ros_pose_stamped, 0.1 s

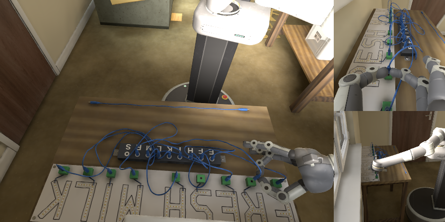R 635 259 70, 24 -76 -60, -96 -29 -2, 3, tips 0 -15 159, 30 94 177, 0 11 161, -30 94 176. Base. Camera 892 53 645, -54 -19 -82, -35 94 2
pose: {position: {x: 0.6350, y: 0.2587, z: 0.0701}, orientation: {x: 0.716, y: -0.536, z: 0.364, w: 0.259}}
gripper: {position: 0.0027}
thumb: {thumb_x: 0.0000, thumb_y: -0.0150, thumb_z: 0.1586}
index: {index_x: 0.0303, index_y: 0.0937, index_z: 0.1766}
middle: {middle_x: 0.0000, middle_y: 0.0111, middle_z: 0.1608}
ring: {ring_x: -0.0303, ring_y: 0.0942, ring_z: 0.1761}
base: {forward: 0.0000, left: 0.0000, turn_left: 0.000}

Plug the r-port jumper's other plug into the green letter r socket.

pose: {position: {x: 0.6351, y: 0.2591, z: 0.0674}, orientation: {x: 0.717, y: -0.536, z: 0.364, w: 0.258}}
gripper: {position: 0.0000}
thumb: {thumb_x: 0.0000, thumb_y: 0.0050, thumb_z: 0.1446}
index: {index_x: 0.0303, index_y: 0.0934, index_z: 0.1765}
middle: {middle_x: 0.0000, middle_y: -0.0194, middle_z: 0.1378}
ring: {ring_x: -0.0303, ring_y: 0.0940, ring_z: 0.1765}
